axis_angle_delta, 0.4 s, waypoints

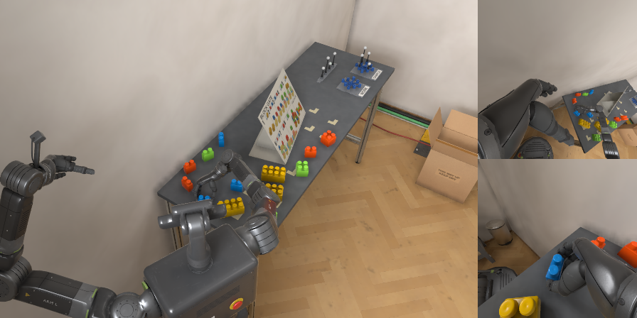R 497 -289 37, -42 38 -83, 67 74 0, 49, tips 15 15 124, 21 79 125, 4 80 125, -12 76 122, -28 77 109. L 374 161 637, 0 -81 -58, -93 -21 30, 96, tips 15 12 123, 21 -106 124, 4 -106 125, -13 -107 122, -28 -104 102. Base. Camera -576 259 1540, 57 -39 -72, -56 -83 0

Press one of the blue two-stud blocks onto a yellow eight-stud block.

right position: 0.0 0.0 0.8; rotation: -0.71 0.40 -0.58 0.1; gripper: 3.4; thumb: 0.1 2.2 -0.4; index: 0.0 -1.6 -0.2; middle: 0.1 -1.0 -0.1; ring: 0.0 -0.4 0.0; little: 0.0 -0.4 0.0
left position: 0.0 0.0 0.0; middle: 0.0 0.0 0.0
base: 0.0 0.0 0.0
